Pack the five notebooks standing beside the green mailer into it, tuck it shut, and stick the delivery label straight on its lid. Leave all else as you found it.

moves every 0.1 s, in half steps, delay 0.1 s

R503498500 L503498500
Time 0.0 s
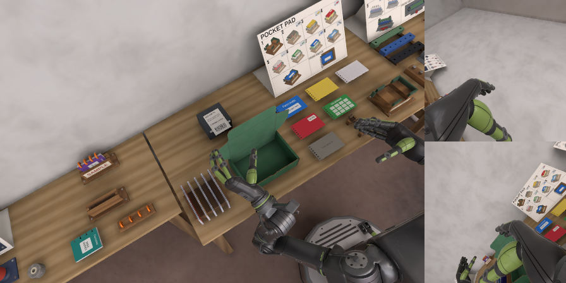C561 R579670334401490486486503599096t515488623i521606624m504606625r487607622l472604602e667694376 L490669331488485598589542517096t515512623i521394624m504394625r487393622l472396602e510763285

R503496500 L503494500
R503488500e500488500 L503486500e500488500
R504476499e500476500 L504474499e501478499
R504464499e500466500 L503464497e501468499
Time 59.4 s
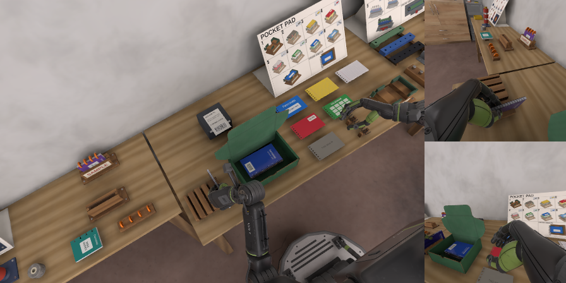C561 R584713374427564478452474584025t515527625i521567625m504567625r488568622l472569609e699691329 L468741330484579559586482547003t515464624i521447625m504445625r487445622l472446609e503742250

L503448497499498533500
L501446493500510534500i500507498
L496458484500528531500e462490448
L490470476500540528500t500488496i499510496e453488417
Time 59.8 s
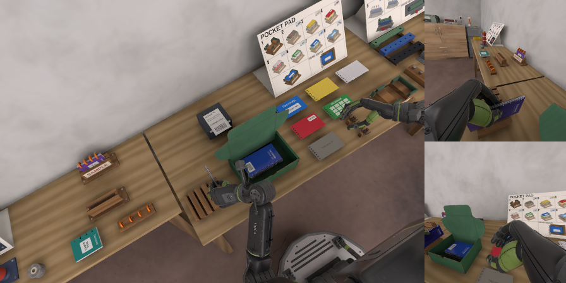C561 R585713374427564478452474584025t515527625i521567625m504567625r488568622l472569609e699691329 L468731330470574561591502542002t516463624i521446626m504446625r487446621l473448609e500740250

L490474473499546527500e453482403
L493472476499548527500e454472398
L500472480499548527500e456460400
L517476491501548527500e466460410
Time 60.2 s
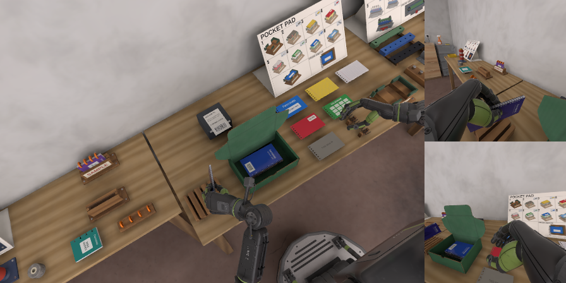C561 R584713374427564478452474584025t515527625i521567625m504567625r488568622l472569609e699691329 L466725325478569569597523509002t516463624i521446626m504446625r487447621l473448609e490736230

L540482506506548528500e477468429
L557486517506548528500e484474448
L564488521507548527500e487476462
L562486522509546528500e487474470
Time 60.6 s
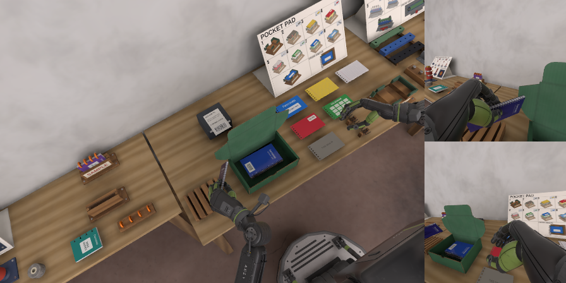C561 R585713374427564478452474584025t515527625i521567625m504567625r488568622l472569609e699691329 L476721327491563577587543475002t516463624i521446626m504446625r487447621l473448609e484728214

L564488524509546528500e484476479
L568492528507546527500
L576504537507544527500
L584512544507540524500
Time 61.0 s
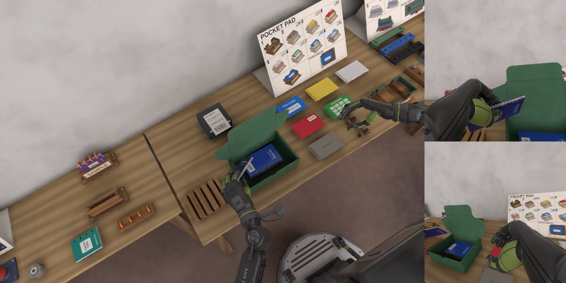C561 R584713374427564478452474584025t515527625i521567625m504567625r488568622l472569609e699691329 L492720333506558581562562452002t516463624i521446626m504446625r487447621l473448609e481724210

L586520549506536520500
L581522549506530517500e507522552
L569520544503526514500e507518549
L554514534503520511500e507514541
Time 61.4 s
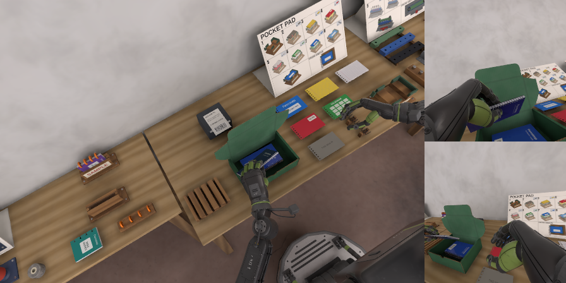C561 R585713374427564478452474584025t515527625i521567625m504567625r488568622l472569609e699691329 L511724344518556581538572442002t516463624i521446626m504446625r487447621l473448609e483728219

L537510523503514508500t499488496m500502499l499500500
L523506511501508504500
hold
hold
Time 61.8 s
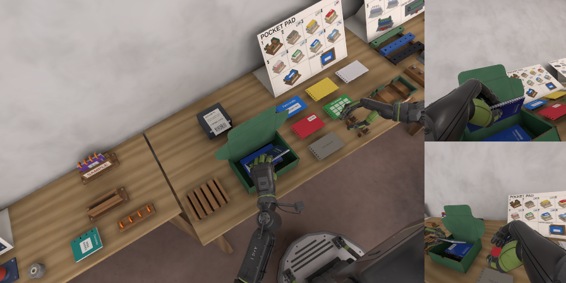C561 R585713374427564478452474584025t515527625i521567625m504567625r488568622l472569609e699691329 L518726348522556580529574439002t515463624i521446626m504446625r487447621l472448609e484731226

hold
hold
L494510509
L487524518t498488496i500509497l501501500
L482538527
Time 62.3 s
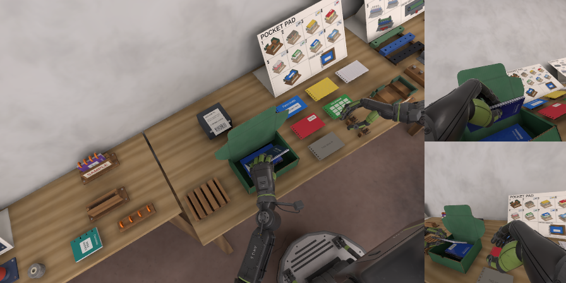C561 R585713374427564478452474584025t515527625i521567625m504567625r488568622l472569609e699691329 L518728350522556580529574439002t515463624i521446626m504446625r487447621l472448609e485731226

L480546531
L483540528
L486528520
L489520514
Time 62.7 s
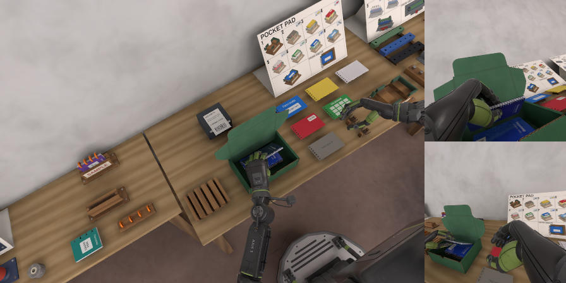C561 R585713374427564478452474584025t515527625i521567625m504567625r488568622l472569609e699691329 L514737357523556580529574439002t515463624i522446626m504446625r487447621l472448609e490736230

L492514511
L494506506
hold
hold
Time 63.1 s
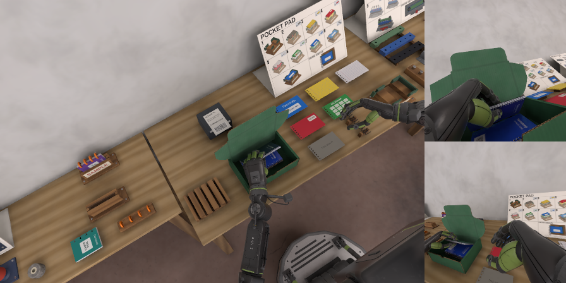C561 R585713374427564478452474584025t515527625i521567625m504567625r488568622l472569609e699691329 L512740359522556580529574440002t515463624i522446626m504446625r487447621l472448609e492737232

hold
Lt499494498i499504498m500501500
Lt499500500i500501500m500501500r500501500
Lt500502500i500498500m500498500r500498500l500498500
Lt500504500i500496500m500495500r500495500l500495500
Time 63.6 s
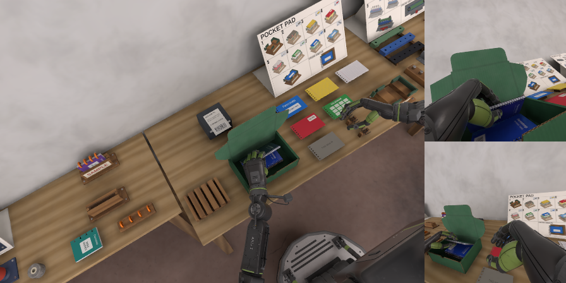C561 R585713374427564478452474584025t515527625i521567625m504567625r488568622l472569609e699691329 L512740359522556580529574440004t515465624i521445626m504446625r487447621l472448609e492737232

Lt500510500i500487500m500488500r500489500l499485500
Lt500510500i500487499r500488500l500488500
Lt500507500i500492499l500492500
Lt501500500l501495500
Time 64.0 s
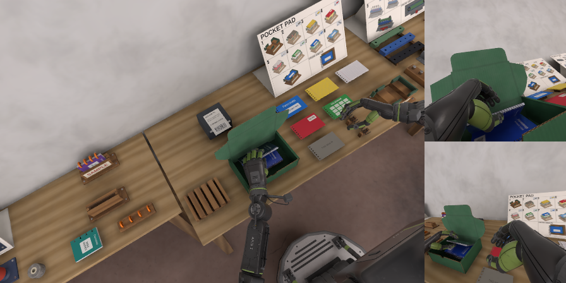C561 R585713374427564478452474584025t515527625i521567625m504567625r488568622l472569609e699691329 L512740359522556580529574440025t515474624i521434625m504435625r487436621l472435609e492737232

Lt500498500
Ll500497500
R497498500 L501496496497500497500t500499500
R490498504497500500500 L504492490491498494500
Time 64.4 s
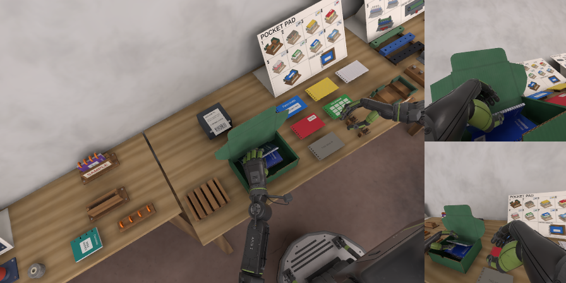C561 R585713374427564478452474584025t515527625i521567625m504567625r488568622l472569609e699691329 L512740359522556579529574439025t515473624i521433625m504434625r487433621l473432609e492737232

R482500510494500500500 L507488484486498492500
R473500516492500500500 L508486480483500489500
R465500521489500503500 L507472482482500490500e446446509
R458502526486500503500 L508452483482498490500e442436519
